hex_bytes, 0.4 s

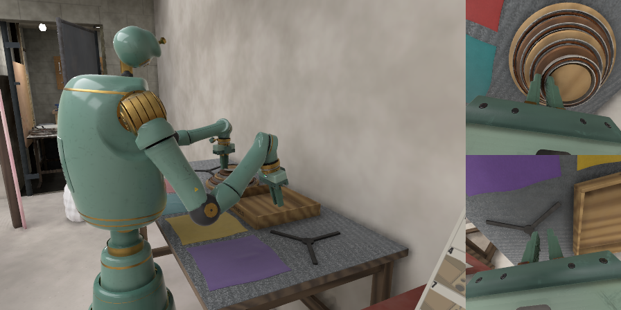R 150 399 1049, 23 97 10, -43 1 90, 16. L -50 431 1657, 0 100 0, 80 0 60, 12. Base. Camera 540, 0 22 98, 100 1 0

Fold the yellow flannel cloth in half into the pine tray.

800800800800800800DA7800800800800800800C43800800800
